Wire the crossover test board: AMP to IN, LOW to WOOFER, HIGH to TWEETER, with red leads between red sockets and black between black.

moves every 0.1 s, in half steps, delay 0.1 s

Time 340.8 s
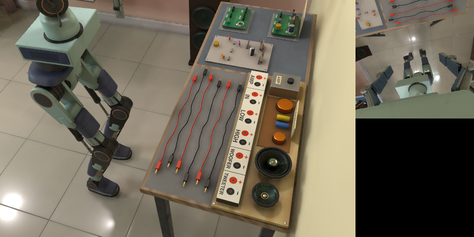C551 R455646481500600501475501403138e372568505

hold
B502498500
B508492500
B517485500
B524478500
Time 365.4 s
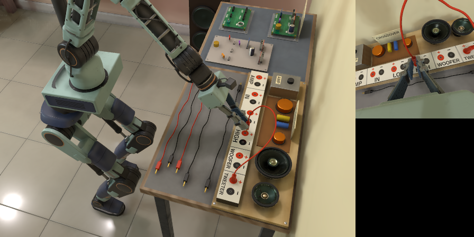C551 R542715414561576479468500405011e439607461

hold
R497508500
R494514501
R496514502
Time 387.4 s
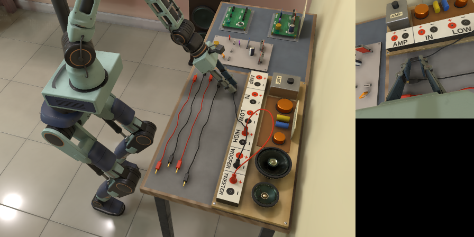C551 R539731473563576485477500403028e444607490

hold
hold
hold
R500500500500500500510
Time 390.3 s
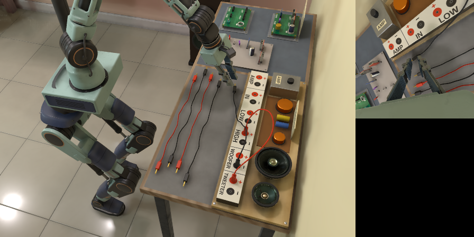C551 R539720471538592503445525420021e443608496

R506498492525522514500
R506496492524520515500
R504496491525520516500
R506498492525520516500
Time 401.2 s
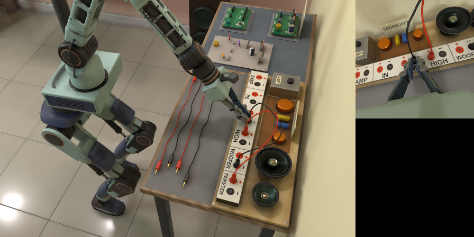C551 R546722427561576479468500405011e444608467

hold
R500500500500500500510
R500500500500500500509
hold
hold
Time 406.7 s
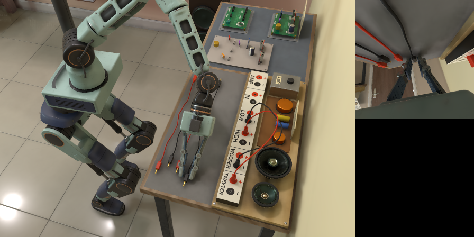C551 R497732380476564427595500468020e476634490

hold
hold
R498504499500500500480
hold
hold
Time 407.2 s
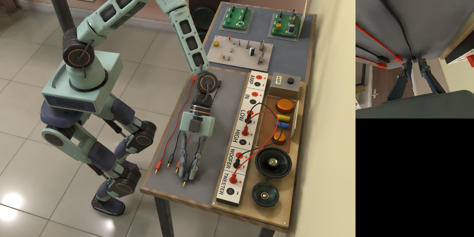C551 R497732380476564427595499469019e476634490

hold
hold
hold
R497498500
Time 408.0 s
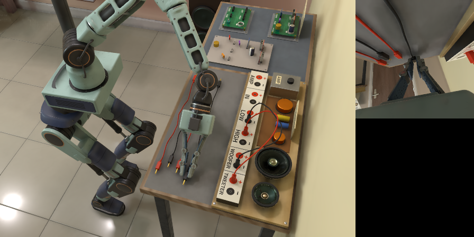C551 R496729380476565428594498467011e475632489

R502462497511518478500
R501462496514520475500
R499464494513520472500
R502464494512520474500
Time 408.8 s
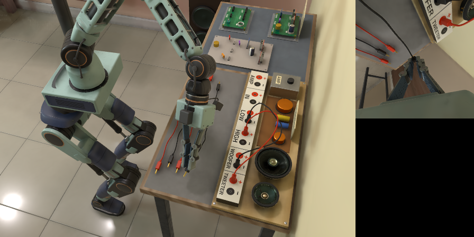C551 R498713378486585448575475438011e459616476

R522480484512520474500
R525486484515520474500
R525492484513520472500
R525494484513522472500
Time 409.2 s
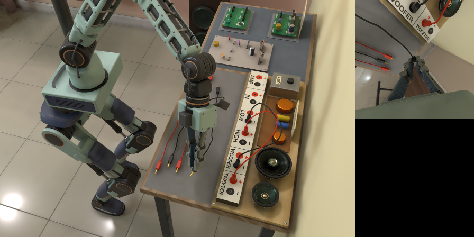C551 R503709375496591459558468425011e456615469

R525496484512522474500
R523498482512520474500
R525500484513520472500
R525498484513520472500
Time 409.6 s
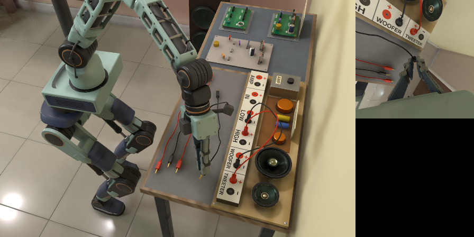C551 R509708371509594468538467414011e454615462

R522498484513520472500
R524498485512522471500
R524498485513522472500
R525500486512520474500
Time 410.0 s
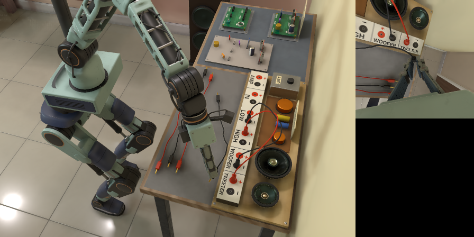C551 R514708368524594475516470406011e452615456

R524502485513520472500
R524500488513520472500e492504481
R524502488513520472500e492504484
R523504490512522474500
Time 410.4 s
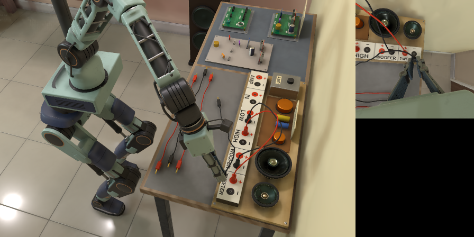C551 R520708365539590479496479402011e450616451

R521508488512522474500
R517514490513520472500
R510524493513520472500
R504526495511518476500
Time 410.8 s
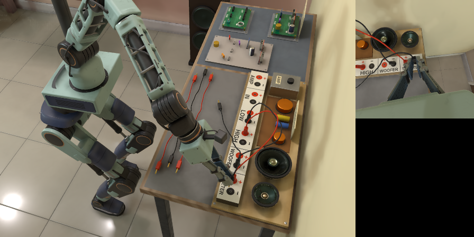C551 R524711362553582480477491403011e448617446

R498522499509514482500
R497514500506508489500
hold
hold
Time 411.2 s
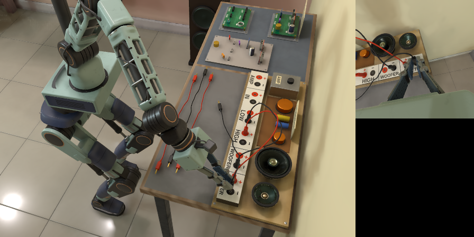C551 R524715362561577480468500405011e445617442

R500500500500500500500
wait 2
R500504503
R500508503
R502510501
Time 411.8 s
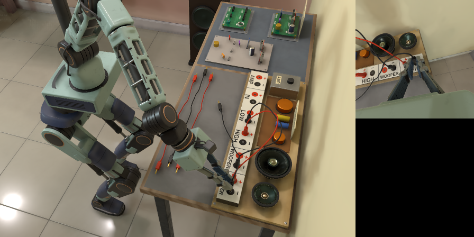C551 R524715362561577480468500405011e445617442

R500512500
R498514499
R498514499
R499510502
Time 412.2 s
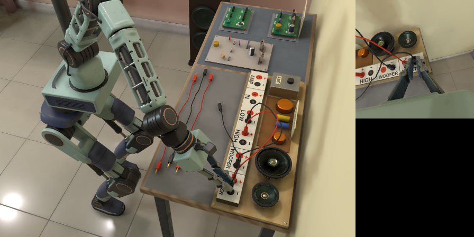C551 R524718362561577480468500405011e445618441

hold
R499506502
hold
R499508502
R500514500
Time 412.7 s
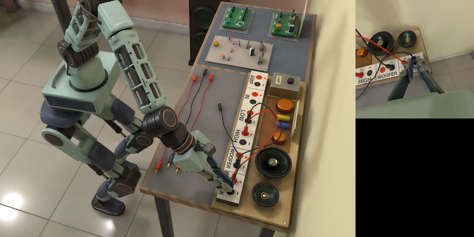C551 R524718362561576479468500405011e445618441

R500524500
R497530500
R495530504
R493538502
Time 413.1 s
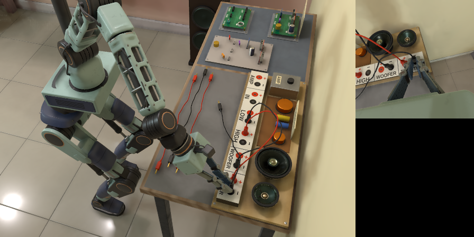C551 R524720362563575479468500405011e445619439

R492544504
R492544504
hold
R496528502
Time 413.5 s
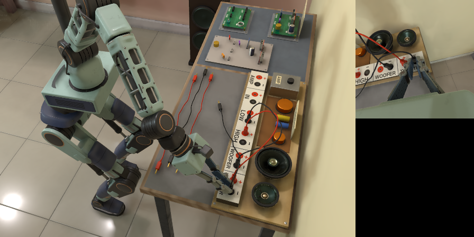C551 R524721362564574478468499405011e444619438

R499516502
R500506500
R500500500
hold
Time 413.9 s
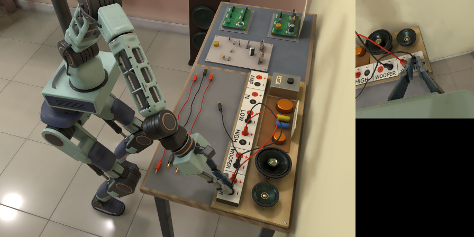C551 R524721362562576479468500405011e445619439

hold
R499500502500500500510
R499500502500500500509
hold
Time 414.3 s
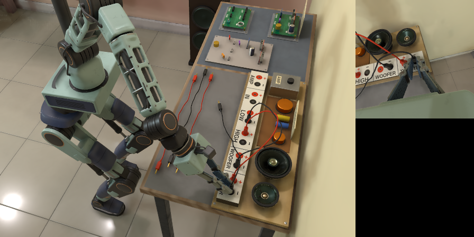C551 R524721362561576479468500405016e445619439

hold
R500498500
R497496500
R493492502
R486488505
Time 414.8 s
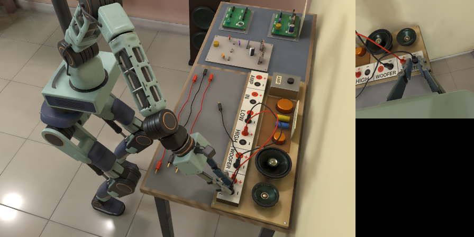C551 R524721362561576479468500405021e445619440

R478482509502500501500
R470474513506504505500
R468466519513508510500
R476462535519514514500
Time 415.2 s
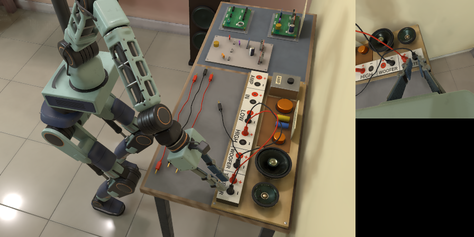C551 R519717364560578480467502406021e442615443

R486462549524518518500
R493464560527518520500
R499468562526518522500
R503470562526520522500
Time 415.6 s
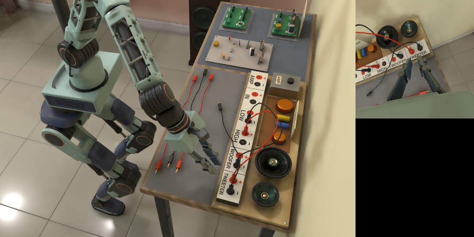C551 R515708374548587488455512411021e443612452

R508474563527520520500
R509480564529520522500e530510517
R511484566529518522500e532514514
R514490568527518520500
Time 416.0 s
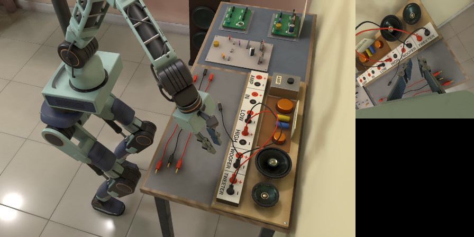C551 R516702388532595500440520423021e447612458

R514496565528518519500
R515502566528518519500
R517508568528518519500
R517512568527518520500
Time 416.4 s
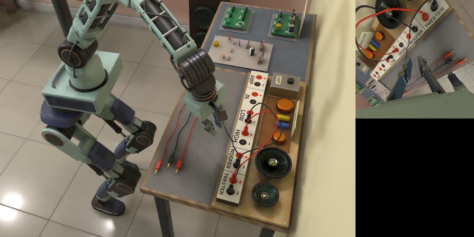C551 R519701402519597516426525437021e454616459

R516516565527518520500
R519520564528518519500
R519522562527518518500
R517526560527520518500
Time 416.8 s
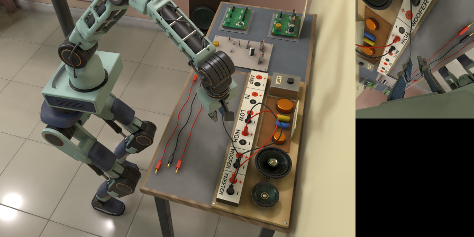C551 R523704417507594534415524453021e461621458

R518528563528520519500
R516530562528518519500
R513534560526518519500e532536494
R512540557526518519500
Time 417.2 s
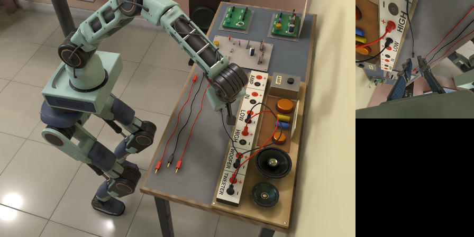C551 R526710431500586552406518471021e467628455

R509544552528518519500
R504546535528520519500
R500544523527520518500
R498534516522514514500
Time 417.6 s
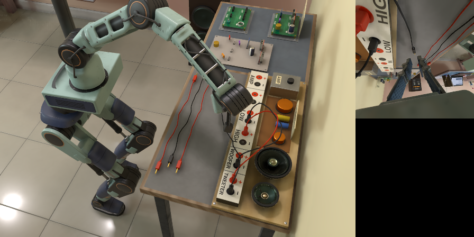C551 R528720441496573568401507487021e474637452

R498522509513510510500
R499512504506506505500
hold
R500500500
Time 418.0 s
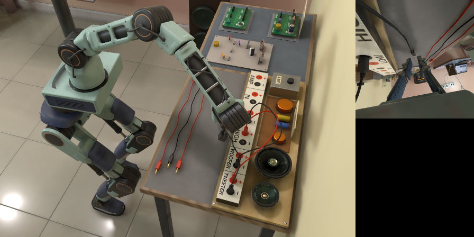C551 R528725444497564576400500496021e476643448

hold
R500502500500500500500
R500510503500504500500
R501518508500506500500
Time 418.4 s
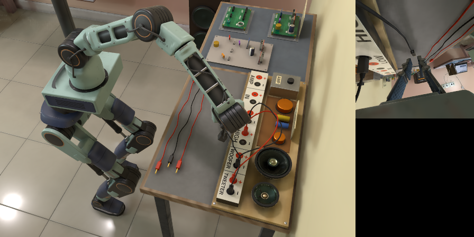C551 R528725444497564576400500496021e476643448

R500522510
R500524510
R500522510
R500518507
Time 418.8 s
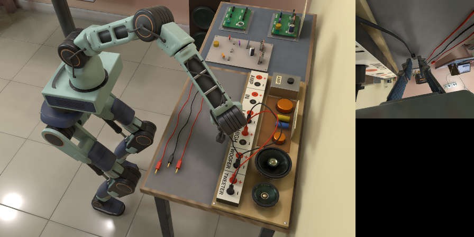C551 R528730446499564577400500498021e476644449

R500512503
hold
hold
R500504500500500500479
hold
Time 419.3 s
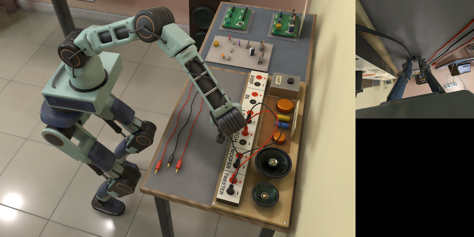C551 R528732447499564577400500498021e477645449

hold
hold
hold
hold
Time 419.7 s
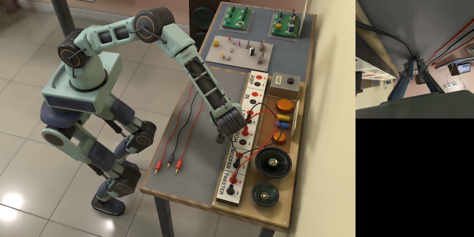C551 R528732447499564577400500498012e477645449

R502498501
R502488501
R500472500497498498500
R500458500490494493500
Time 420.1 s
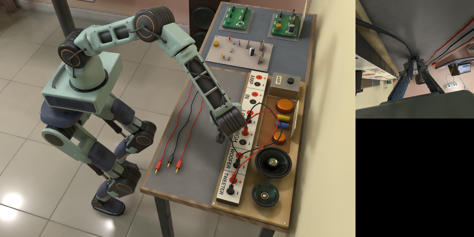C551 R528731447499564577400500498011e477644449

R502446497483488490500e485456534
R503434490476484485500e478450539
R504422481473482482500
R506414472473480482500
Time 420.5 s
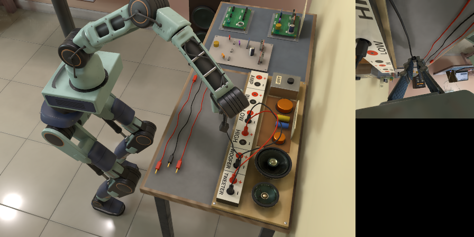C551 R528720446499573568401508490011e473635455

R507412468474480481500
R506412465474480481500
R505412464474480481500
R507412460472480481500
